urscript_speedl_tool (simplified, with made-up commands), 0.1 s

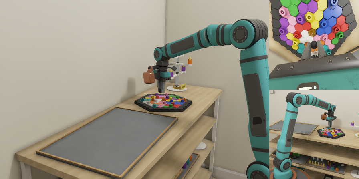R 163 424 1537, 0 100 -1, 56 0 -83, 21. Camera 511, 0 26 97, 100 0 0

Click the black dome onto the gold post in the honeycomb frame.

speedl(in_tool([0.042, -0.006, 0.036, 0.00, 0.00, 0.00]), a=5)
rq_move(255)
